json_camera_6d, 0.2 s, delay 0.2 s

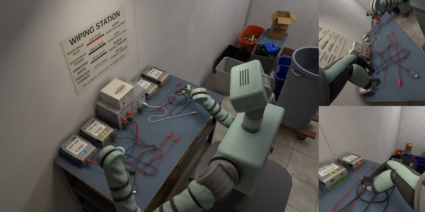R 117 -79 1517, -68 28 67, 37 -66 65, 8, tips 16 25 104, 13 53 105, 6 37 53. L -162 229 1035, -17 68 72, -13 71 -70, 11, tips 13 -23 104, 13 -56 105, 5 -37 62. Base. Camera 1132, 0 -70 -71
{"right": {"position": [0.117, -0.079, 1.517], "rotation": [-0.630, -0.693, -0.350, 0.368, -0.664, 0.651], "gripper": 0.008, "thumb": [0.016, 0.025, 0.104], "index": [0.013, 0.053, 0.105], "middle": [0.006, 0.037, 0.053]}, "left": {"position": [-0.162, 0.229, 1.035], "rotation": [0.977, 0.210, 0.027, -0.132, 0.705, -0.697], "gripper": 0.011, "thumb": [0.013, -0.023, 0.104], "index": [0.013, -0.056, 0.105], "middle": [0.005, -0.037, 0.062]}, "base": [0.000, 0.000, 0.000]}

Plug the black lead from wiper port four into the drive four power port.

{"right": {"position": [0.049, -0.088, 1.576], "rotation": [-0.592, -0.754, -0.284, 0.511, -0.624, 0.592], "gripper": 0.000, "thumb": [0.015, 0.045, 0.096], "index": [0.016, 0.035, 0.098], "middle": [0.006, 0.037, 0.053]}, "left": {"position": [-0.162, 0.229, 1.035], "rotation": [0.977, 0.210, 0.027, -0.133, 0.706, -0.696], "gripper": 0.011, "thumb": [0.013, -0.023, 0.104], "index": [0.012, -0.056, 0.105], "middle": [0.005, -0.037, 0.062]}, "base": [0.000, 0.000, 0.000]}
